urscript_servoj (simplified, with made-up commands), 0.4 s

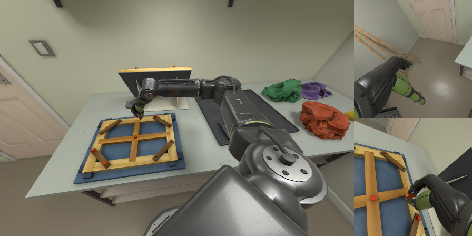R joints 82 46 -87 95 63 -58 37, 575 -180 100, -1 0 -100, 95 31 -1, 7, tips 15 36 124, 24 59 125, 6 58 125, -10 43 56, -22 41 51. L joints 34 114 10 113 99 -100 52, 299 449 421, 0 0 -100, -82 -57 0, 96, tips 15 12 123, 21 -106 124, 4 -106 125, -13 -107 122, -28 -104 102. Torso joints 378. Base. Head -38 45. Camera 85 -50 549, 55 -44 -71, -62 -78 0
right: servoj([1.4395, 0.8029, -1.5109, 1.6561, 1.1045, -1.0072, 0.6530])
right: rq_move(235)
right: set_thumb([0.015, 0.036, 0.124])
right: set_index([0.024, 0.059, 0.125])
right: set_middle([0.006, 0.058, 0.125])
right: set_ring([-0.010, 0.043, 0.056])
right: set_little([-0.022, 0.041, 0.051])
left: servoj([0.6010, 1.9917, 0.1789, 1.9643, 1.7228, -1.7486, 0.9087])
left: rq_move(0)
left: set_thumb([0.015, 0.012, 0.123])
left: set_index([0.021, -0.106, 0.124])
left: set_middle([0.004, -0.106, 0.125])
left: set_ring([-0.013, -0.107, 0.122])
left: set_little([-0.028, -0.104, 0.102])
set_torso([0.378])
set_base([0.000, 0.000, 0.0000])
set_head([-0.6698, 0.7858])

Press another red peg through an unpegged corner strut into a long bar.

right: servoj([1.4637, 0.4751, -1.5183, 1.2692, 1.1201, -0.9982, 0.6280])
right: rq_move(255)
right: set_thumb([0.016, 0.049, 0.120])
right: set_index([0.023, 0.052, 0.123])
right: set_middle([0.006, 0.051, 0.122])
right: set_ring([-0.010, 0.042, 0.056])
right: set_little([-0.021, 0.041, 0.052])
left: servoj([0.5958, 1.9963, 0.1843, 1.9585, 1.7272, -1.7481, 0.9060])
set_torso([0.376])
set_base([0.000, 0.000, 0.0001])
